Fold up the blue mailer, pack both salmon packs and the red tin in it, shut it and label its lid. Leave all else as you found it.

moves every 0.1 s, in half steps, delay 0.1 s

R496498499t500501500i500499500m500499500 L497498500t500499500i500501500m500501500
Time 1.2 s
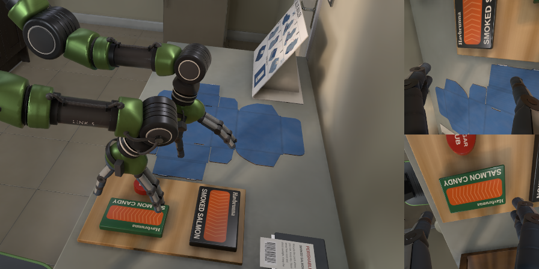C535 R468660415500600500597500478126t500425646i512574647m488574647e404578398 L512654457547588489414548520126t500575645i512426647m488426647e416591479

R497506485501512496500t500509500i500491500m500491500 L486502507497488500500t500491500i500509500m500509500
R500518462499530489500t500512500i500488500m500488500 L472510521489470501500t500488500i500512500m500512500
R492528437500548487500t500511500i500489500m500489500 L452520533485452503500t500489500i500511500m500511500
R478530420499560489500t500510499i500490499m500490499 L435524542479440506500t500489500i500511500m500511500
R455526409501568493500t500511500i500489500m500489500 L418524547477430509500t500489500i500511500m500511500
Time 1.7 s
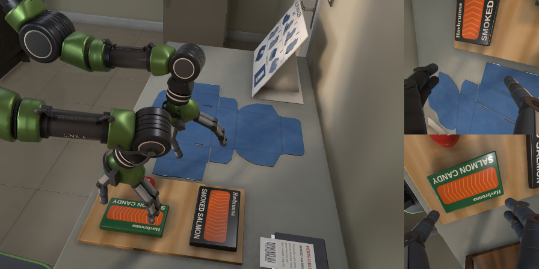C535 R469663409505600499592495461107t500437646i512561647m488561647e399584394 L507656461547588492412547501107t500563646i512438647m488438647e412595481

R435522406503572497500t500511500i500489500m500489500 L404522548474424513500t500489500i500511500m500511500
R420516406506576499500t500512500i500488500m500488500 L390518547473422517500t500489500i500511500m500511500
R406508410507580501500t500511500i500489500m500489500 L375514542471422523500t500489500i500511500m500511500
R395496420509580502500t500511500i500489500m500489500 L363506535470422527500t500489500i500511500m500511500
R384484431510580503500t500511500i500488500m500488500 L354498527469424532500t500489500i500512500m500512500
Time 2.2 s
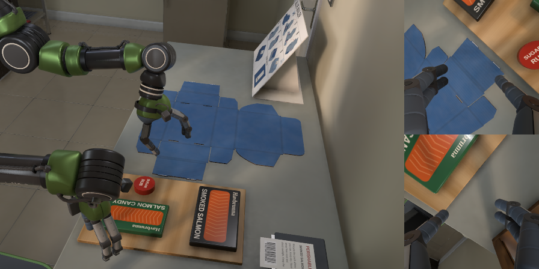C535 R455667390506600499558496419074t500454646i512545647m488545647e378602383 L486660470539592500422533447075t500546646i512455647m488455647e394607488

R377472446513578503500t500512500i500488500m500488500 L347490520469428534500t500489500i500512500m500512500
R371462459516576505500t500512500i500488500m500488500 L344482514471434536500t500488500i500512500m500512500
R371452475519570505500t500512500i500488500m500488500 L346474505472440537500t500488500i500512500m500512500
R375446485521564506500t500503500i500499500m500499500 L349466498474446538500i500508500m500508500
R383442497521556506500t500510497i500492498m500492498 L360462491474454538500t500491497i500508498m500508498
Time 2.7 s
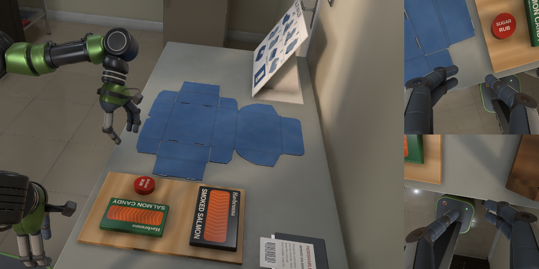C535 R429660380504600507507507401040t500471646i512528647m488528647e348614381 L454657474517598493454502411041t500530646i512471647m488471647e369614493

R395440505518550507500t500505500i500495500m500495500 L372458489478460536500t500496500i500504500m500504500
R420452509513536506500t500510497i500492498m500492498 L405466490483472527500t500492498i500506499m500506499
R454470506t500518494i500485496m500485496 L444480493t500483495i500512497m500512497
R482488503503508503500t500503500i500497500m500497500 L476492498496494507500t500496499i500503499m500503499
Rt500509498i500492499m500492499 Lt500505502i500498501m500498501
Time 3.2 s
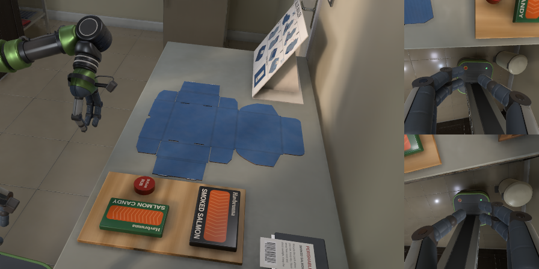C535 R412651381504599516479517404014t500486642i512517644m488517644e327616386 L433651471500598482477483404015t500515642i512482645m488482645e353616493

Rt500490504i500506503m500506503
Lt500506502
hold
R494498501
R494498501 L494498501
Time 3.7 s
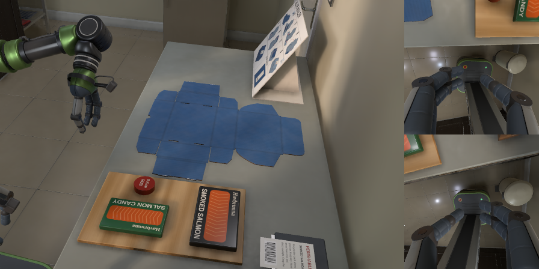C535 R412651381504599517478517404026t500478645i512521647m488521647e327616386 L432651471499598483477483404027t500523645i512478647m488478647e352616493

R494498501
hold
hold
L497498500
B501502500
B503509501
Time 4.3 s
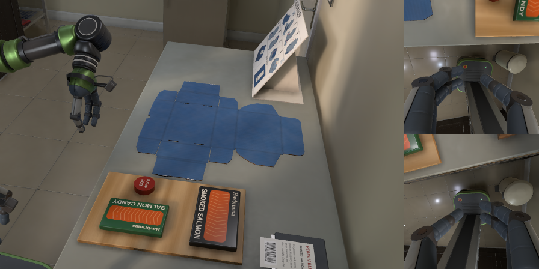C535 R411651381504599517478517404027t500477645i512521647m488521647e327616387 L432651472499598483477483404027t500523645i512478647m488478647e352616493

B506518503
B509527504
B512536505
B514543506
B516550507
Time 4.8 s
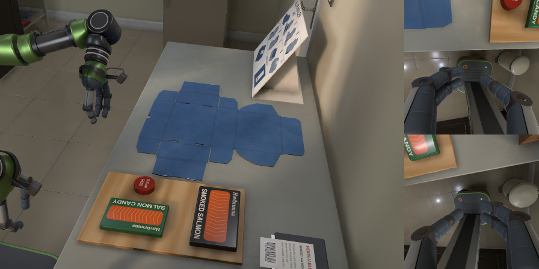C535 R419651394504599517480517404027t500477645i512521647m488521647e333616397 L439650485500599483478483404027t500523645i512478647m488478647e357616503

B517555508
B519559508
B520562509
B521565509
B521566509
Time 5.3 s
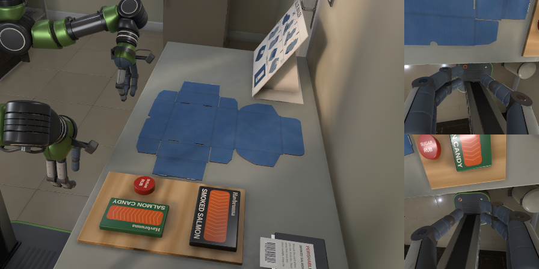C535 R437651426503599517483517403027t500477645i512521647m488521647e351616424 L454650517500598483482483403027t500523645i512478647m488478647e372616532

B521565509
B520564509
B519561509
B518557508
B517551507
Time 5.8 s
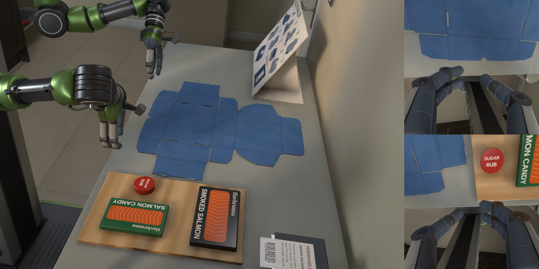C535 R457651462502599517486517402027t500477645i512521647m488521647e370616457 L470651554501598482485483403027t500523645i512478647m488478647e387616565

B515545506
B512538506
B510530505
B507521503
B504512502
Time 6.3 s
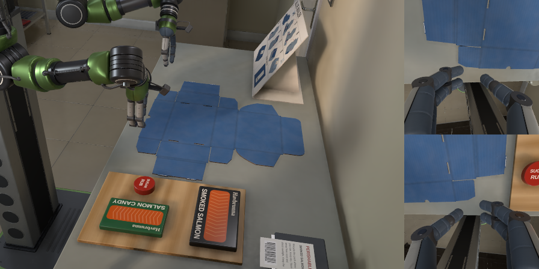C535 R468651484502599516488517402027t500477645i512521647m488521647e382616479 L479651576501598482487483402027t500523645i512478647m488478647e397616588

hold
hold
hold
hold
hold
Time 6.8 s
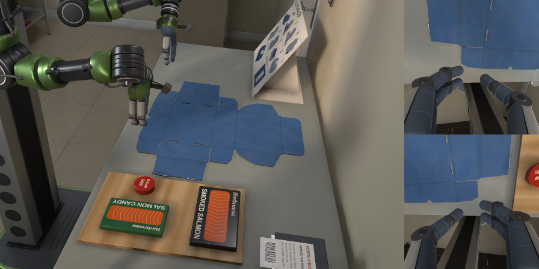C535 R468651485502599517488517402027t500477645i512521647m488521647e384616482 L480650577501598483487483402027t500523645i512478647m488478647e398616591

hold
hold
hold
hold
hold
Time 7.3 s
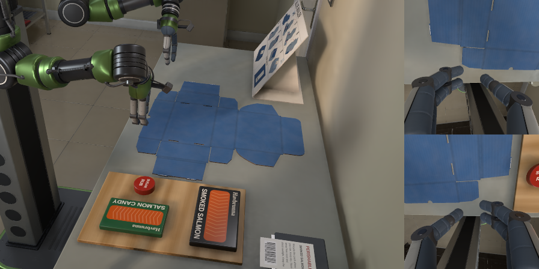C535 R468651486502599517488517402027t500477645i512521647m488521647e384616482 L480651578501598483487483402027t500523645i512478647m488478647e398616591

R499504499 L499504499
R499518501e500518500 L499518501e500518500
R499536501e500536500 L499536501e500536500
R499554501e500550500 L499554501e500550500
R497560500e500554500 L497560500e500554500
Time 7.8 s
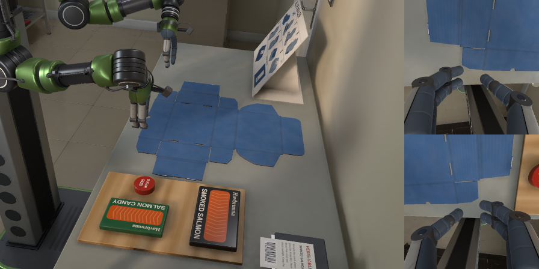C535 R468655485502599517488517402027t500477645i512521647m488521647e384618482 L480655578501598483487483402027t500523645i512478647m488478647e398618591

R499560499e500554500 L499560499e500554500
R497556500e500554500 L499556499e500554500
R497552500e500554500 L497552500e500554500
R497552500e500554500 L497550500e500554500
R497544500e503554500 L499544501e503554500
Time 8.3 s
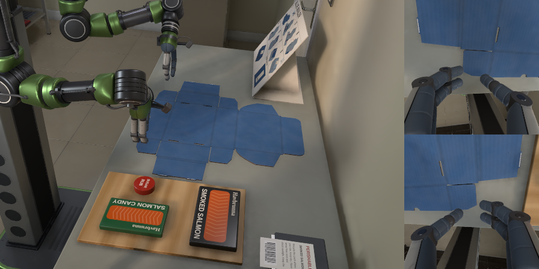C535 R468667485502599517488517402027t500477645i512521647m488521647e383629482 L480667578501598483487483402027t500523645i512478647m488478647e398629591

R499530501e504544499 L500530500e504544501
R500514500
L497504500
hold
R497500500
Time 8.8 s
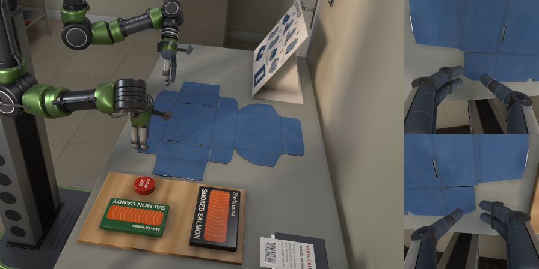C535 R469672485502599517488517402027t500477645i512521647m488521647e384637482 L480672578501598483487483402028t500523645i512478647m488478647e398637591

hold
hold
E497500
E481500
E451501
E417502
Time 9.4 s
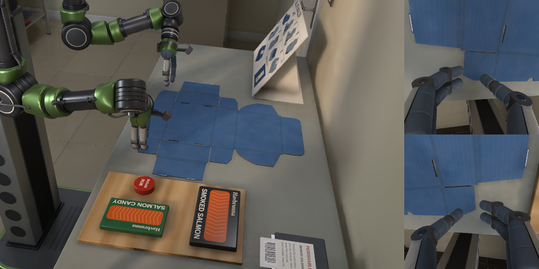C535 R468672485502599517488517402027t500477645i512521647m488521647e384637482 L480672578501598483487483402028t500523645i512478647m488478647e398637591

E388503
E371503
E368503
E381502
E408502
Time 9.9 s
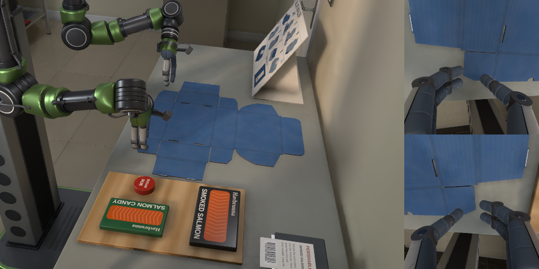C535 R468672485502599517488517402027t500477645i512521647m488521647e384637482 L480672578501598483487483402028t500523645i512478647m488478647e398637591

E444501
hold
hold
hold
hold
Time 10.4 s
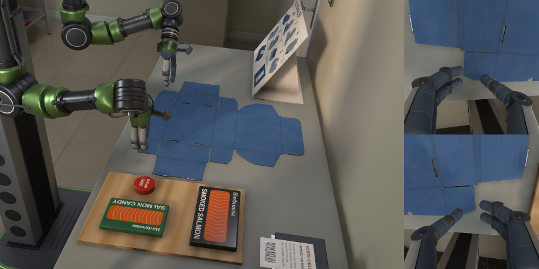C535 R468672485502599517488517402027t500477645i512521647m488521647e384637482 L480672578501598483487483402028t500523645i512478647m488478647e398637591

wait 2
R503522506 L504522501500500504500
R505544511500502500500 L510544501501500506500
R506552513 L510552501501500506500
R503544510 L506544497
R500526504 L502526498
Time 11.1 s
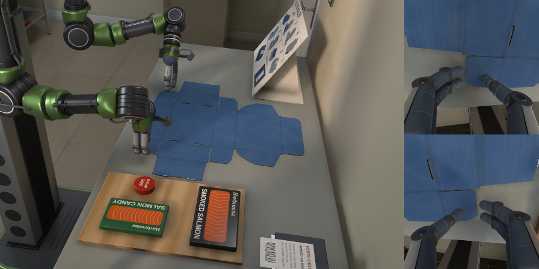C535 R469678487502599517488517402027t500477645i512521647m488521647e383637482 L481678578498599483488483402028t500523645i512478647m488478647e400637591

R498512502 L498512496
R499504508i500501500m500501500 L497504492
R500504514 L496504486
R501504520 L496504480
R501504520i500501500m500501500 L496502480
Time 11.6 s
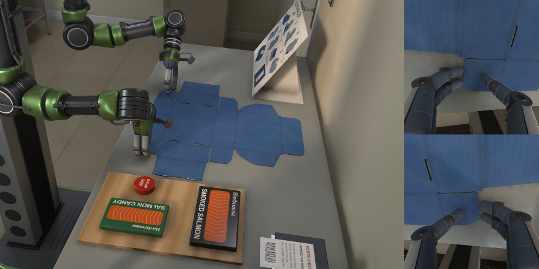C535 R470680488502599516488516402027t500477645i512522646m488522646e383637482 L481680576498599483488483402028t500523645i512478646m488478646e400637591

R500504516 L496502484m500499501
R499502510
R499492508 L497494492
R499482506i500497500m500497500 L497482492m500503500
R499466508m500496500 L497468490i500504500m500504500
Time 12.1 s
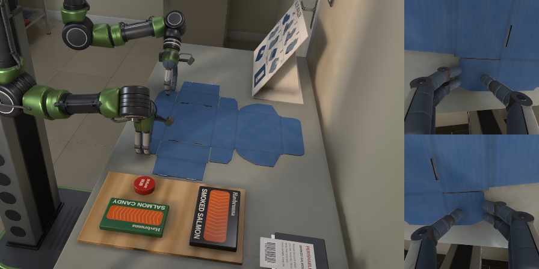C535 R470679491502599516487516402030t500477645i512525647m488525647e383637482 L481679574498599484488484402031t500523645i512475647m488475647e399637591

R500456512i500496500 L495456489m500505499
R501446522i500494499m500494499 L493446479i500506499
R500444532502500500500i500493499m500493499 L492442469i500507498m500507498
R504442548i500491498m500491498 L492442451i500508498m500508498
R506448564i500490498m500490498 L490448437i500510497m500510497
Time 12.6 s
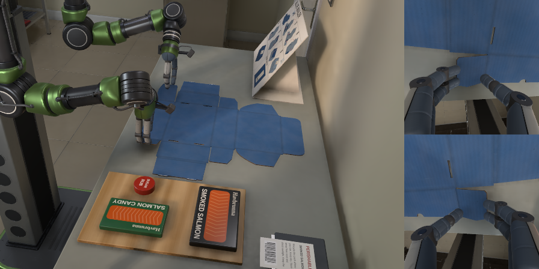C535 R471670494502599516487516402033t500477645i512528648m488528648e384637482 L481670571499599484488484402033t500523645i512473648m488473648e400637591

R508462578i500488497m500488497 L488462423i500511497m500511497
R509482588i500487497m500486497 L487482413494502503500i500512497m500513497
R509506592508500499500i500487497 L487506409490502503500i500511498m500511498
R509526590514500500500m500493499 L487524413486500504500
R508540578526500497500i500501501m500500501 L487540425474500503500i500499502m500499502
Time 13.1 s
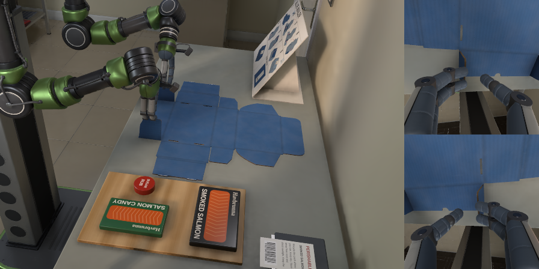C535 R472663510503599517488517402018t500477645i512512643m488512643e387637481 L479663555498598483487483402019t500523645i512487643m488487643e401637591

R506550564538500495500i500505503m500505503 L488550437462500505500i500494503m500495503
R503558544550500494500i500507503m500507503 L491558457450500506500i500492504m500492504
R499560526554500493500i500509503m500509503 L493560473446498507500i500490503m500491503
R500544512542502495500i500508502m500507502 L497542488460498505500i500492502m500494501
R499520504520502496500i500507502m500505501 L498518496480498501500i500493501m500496500
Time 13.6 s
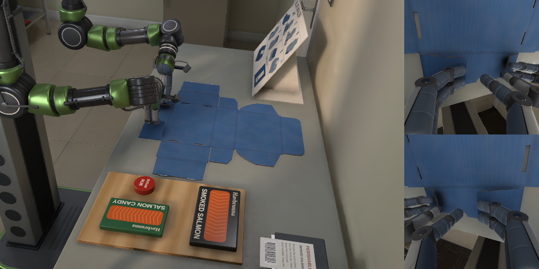C535 R474674521505590544489544411024t500477645i512518646m488518646e383637481 L477674544494590456489455411025t500523645i512481646m488481646e397637591

R499482494494500499500 L499482504506500497500
R496454486474500503500i500504501 L500456514526500497500i500496501
R495440472460500505500 L502442528540500495500
R493442459456500505500i500502500 L503442542544500495500
R491452447460500505500 L505452554540500495500
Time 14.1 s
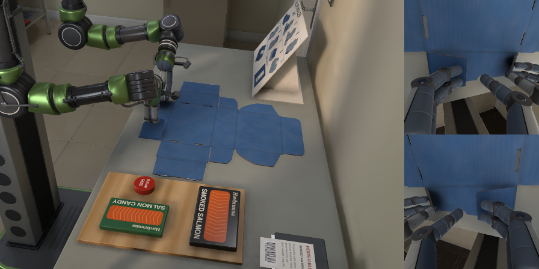C535 R474669518504594535488535407028t500477645i512524647m488522647e383637481 L477669547496593465488465407029t500523645i512476647m488478646e397637591

R490464437466500504500i500499499 L508462564534500496500i500502499
R493466430i500498499 L511466569521500493500
R501464425488500501500 L519464570511500491500
R536466415 L553466572503500490500
R573472408i500499500 L592472571501500490500i500501500
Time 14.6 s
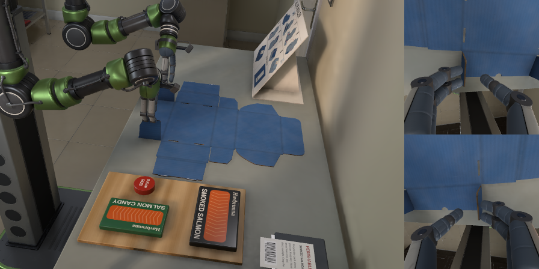C535 R473661504503598518488518402028t500477645i512523647m488522647e387637481 L480661560501598482487482402028t500523645i512477647m488478646e400637591

R608484412 L624484559
R625494422 L641496545
R633506435 L647506528500500502500
R634514445 L645514518501500506500
R631524455 L640522511501500506500
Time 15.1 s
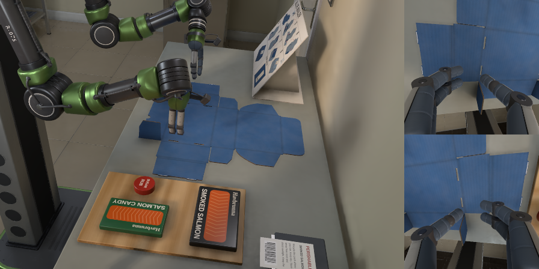C535 R496659487502598517488517402028t500477645i512522647m488522647e409634477 L507659571502598482486482403028t500523645i512478647m488478646e423634593

R628534462 L634534505503500506500
R621556467 L625556500503500506500
R607572472 L610572496
R572560483 L574560497
R535534492 L536534498
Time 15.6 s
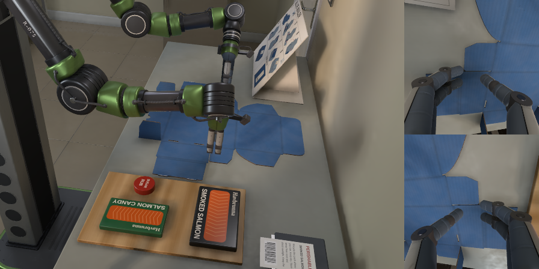C535 R522670480501598517488517402028t500477645i512522647m488522647e433624472 L534670571497598483487482402028t500523645i512478647m488478646e449623594

hold
hold
R496500500
hold
hold
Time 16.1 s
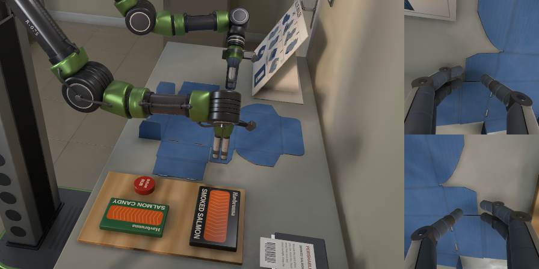C535 R525672479502599517488517402028t500477645i512522647m488522647e437622471 L537672571498599483487483402028t500523645i512478647m488478646e454620594

hold
R498498500
R500498500 L500498500
hold
hold
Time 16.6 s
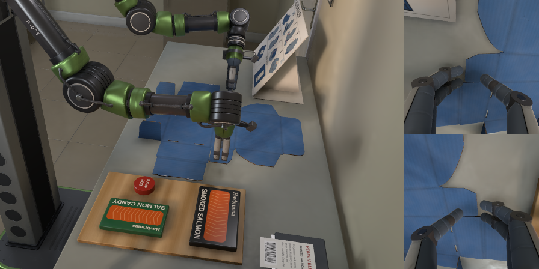C535 R525673479502599517488517402028t500477645i512522647m488522647e437622471 L537672571498599483487483402028t500523645i512478647m488478646e454620594

hold
R500520504 L498520498
R499538506 L496538497500498500500
R499546508 L495546495
R499538506 L495540495
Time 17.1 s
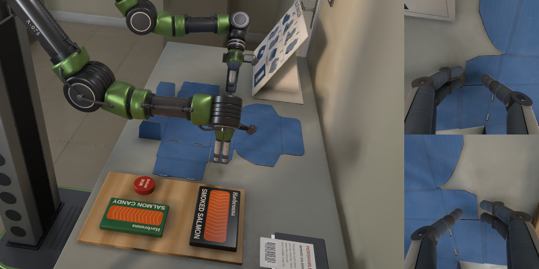C535 R526676480502599517488517402028t500477645i512522647m488522647e437621471 L537676571498599483488483402028t500523645i512478647m488478646e454620594

R499524504 L498526496500500500500
hold
R499504508 L497504492
R500504514 L496502486
R501504520 L496502480
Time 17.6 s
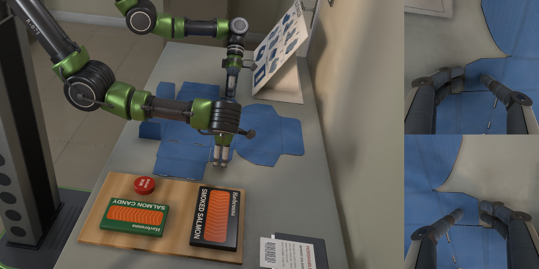C535 R526680481502599517488517402027t500477645i512522646m488522646e438621471 L537680570498599483488483402028t500523645i512478646m488478646e454620593

R501504520 L495502478
R498504516 Lm500499501
R498502512 L495500491
R497494508 L495492493m500502500
R497482508i500496500 L495482493i500503500m500503500
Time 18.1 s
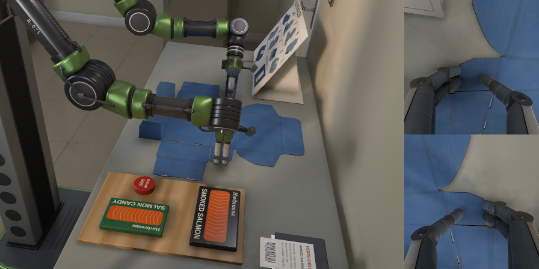C535 R526680483502599516488516402031t500477645i512525647m488525647e438621472 L537680567498599484488483402031t500523645i512475647m488475647e454620592

R497468510m500495499 L497468490i500504500m500504500
R500454514i500495499 L497454488i500505499m500505499
R499446522i500493498m500494498 L493446479m500506498
R500442534m500493498 L492442467i500508498m500508498
R502444550i500491498m500491498 L490442449m500509498
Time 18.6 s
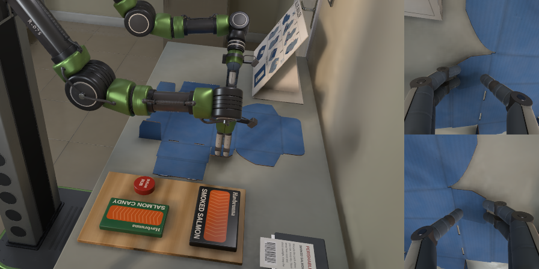C535 R527672485502599516487516402032t500477645i512526648m488526647e437622473 L537672566498599484488483402033t500523645i512473648m488473648e453621592

R504450566 L490448435i500510497
R506464580i500489498m500489498 L488464421i500511497m500511497
R507482588i500488497m500488497 L487482411i500512497m500512497
R507508592508500501500m500489498 L486506407492500503500i500510498m500510498
R507526588514500500500 L487524413486500504500
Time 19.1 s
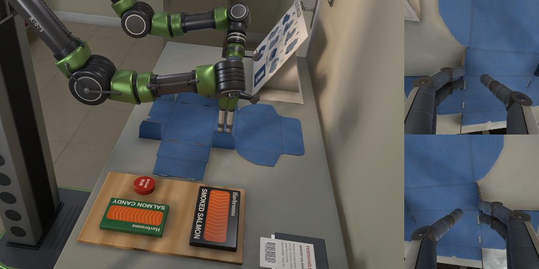C535 R528662499503599516488516402022t500477645i512516644m488516644e439621477 L535662552499599484488484402022t500523645i512484644m488484644e453620587

R506540576526500499500i500501501m500501502 L487540425474500503500i500499501m500499501
R504552564536500496500i500505503m500506503 L488550437462500505500i500495503m500495503
R502560544548500494500i500507503m500508503 L491558457452500506500i500492503m500493503
R499560526552500494500i500509503m500510503 L493558475448500506500i500491503m500491503
R500542512542500495500i500507502 L497542488460498503500i500492502
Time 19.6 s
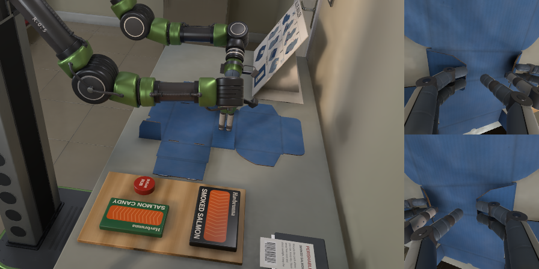C535 R530672513504593537489537408022t500477645i512516646m488517646e439621480 L533672538495593463488463408022t500523645i512483646m488483646e452621584

R499518504522502495500i500505501m500505501 L497516494480498501500i500493502m500496501
R497482494494502499500 L499482504506500497500
R494454487472500503500i500502500 L498454514526500497500i500496501
R493438473460500505500i500501500m500501500 L500438528540500495500m500499500
R491440461456500505500 L501440540544500495500
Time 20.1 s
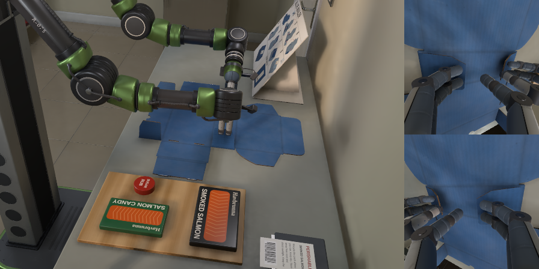C535 R530672513505591541489541410028t500477645i512522647m488522647e439621478 L533671538495591459488459410028t500523645i512476647m488479647e452621586

R491452445460500505500 L505452554540500495500i500500499
R488462437466500504500 L508464562532500496500i500502499
R478460440478500503500 L509472557522500497500
R464456450 L512476549512500500500i500502500
R445466465493500493500 L518488534511500511500
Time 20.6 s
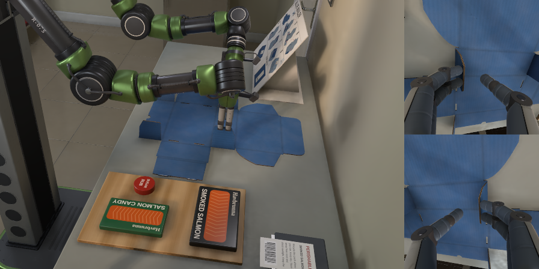C535 R527662501502598518488518402028t500477645i512522647m488522647e438621479 L535663549498598482488481403028t500523645i512477647m488478647e452621586

R435480478492502487500 L525500523517502520500
R436494488492502481500 L526512511520502528500
R443498495489502477500 L525518503522504530500
R449500498489502475500 L522522499522502530500
R452500500489502475500 L522522497522502528500
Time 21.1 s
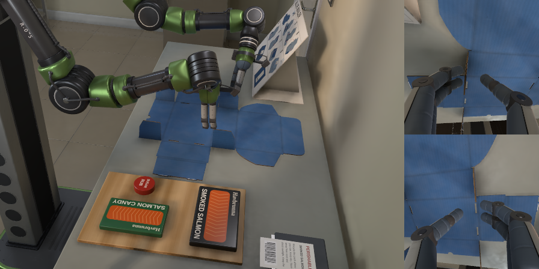C535 R516659497514598512489514402028t500477645i512522647m488522647e424629479 L540665553482598494488491401028t500523645i512478647m488478647e464612584

R442502501488502467500 L516516498519502524500
R420504506482504454500 L508508499
R398506509478506438500
R385504512475506431500
R381502515477504430500
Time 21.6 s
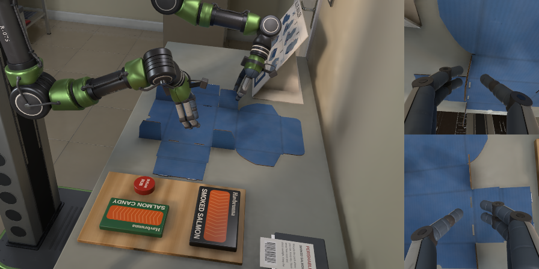C535 R502660498544590500489505401028t500477645i512522647m488522647e397636481 L543668553469595504488500401028t500523645i512478647m488478647e477596581

R385504518482502434500
R390510520486502437500
R392518522490502439500
R396520519493500440500
R405520516495500446500
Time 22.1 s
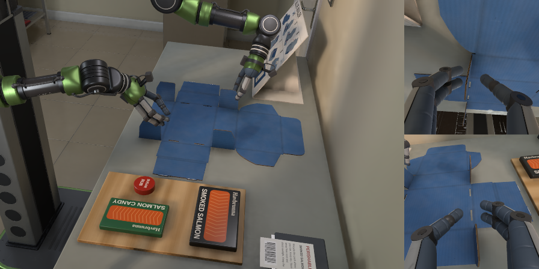C535 R480661502579560490488499401028t500477645i512522647m488522647e351630476 L542667553470595503488500401028t500523645i512478647m488478647e478595580

R413518515496500450500
R431516509497502462500
R456514502497502476500
L498500500
hold
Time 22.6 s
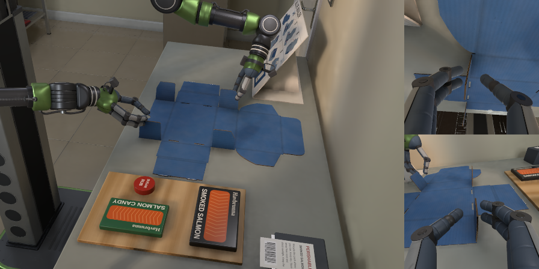C535 R465664504593535489488501401028t500477645i512522647m488522647e337619458 L542667553470595504488500401028t500523645i512478647m488478647e478595580

hold
hold
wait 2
L496498500
hold
hold
